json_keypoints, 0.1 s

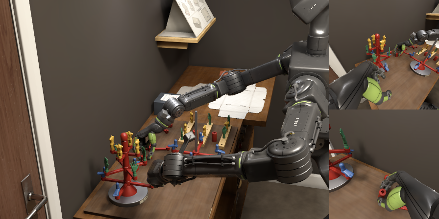R 612 62 49, -5 43 -90, 100 9 -1, 21, tips 15 28 124, 24 64 126, 6 65 125, -10 40 66, -21 39 59. L 415 353 164, -19 -58 -79, -95 31 0, 22, tips 15 -21 124, 15 -73 125, 7 -43 74, -10 -40 66, -22 -39 60. Base. Camera 82 1457 926, 27 -87 -42, -96 -29 -3
{"right": {"points": [617.7, 10.2, 156.5, 591.8, 60.3, 48.7, 632.4, 64.0, 48.4], "thumb": [15.1, 28.3, 124.3], "index": [24.1, 63.6, 125.8], "middle": [6.2, 64.6, 125.3], "ring": [-9.7, 40.0, 65.8], "little": [-21.4, 38.8, 59.3]}, "left": {"points": [437.5, 422.0, 259.1, 394.7, 359.2, 163.8, 435.1, 346.0, 163.9], "thumb": [14.7, -20.6, 123.9], "index": [14.9, -73.0, 125.0], "middle": [6.6, -43.2, 73.7], "ring": [-9.9, -40.4, 65.6], "little": [-21.6, -38.8, 59.5]}, "base": [0.0, 0.0, 0.000]}

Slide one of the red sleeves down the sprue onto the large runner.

{"right": {"points": [617.7, 10.3, 153.4, 594.5, 60.6, 45.5, 629.7, 63.8, 45.2], "thumb": [15.0, 30.8, 124.3], "index": [24.2, 61.0, 124.9], "middle": [6.3, 61.1, 125.3], "ring": [-9.8, 40.1, 65.4], "little": [-21.1, 38.9, 59.2]}, "left": {"points": [437.3, 421.9, 259.1, 394.3, 359.2, 163.8, 435.1, 345.8, 163.9], "thumb": [14.8, -20.5, 123.9], "index": [14.9, -72.7, 125.0], "middle": [6.6, -43.4, 73.3], "ring": [-10.0, -40.6, 65.3], "little": [-20.8, -38.6, 59.6]}, "base": [-0.1, 0.0, 0.000]}
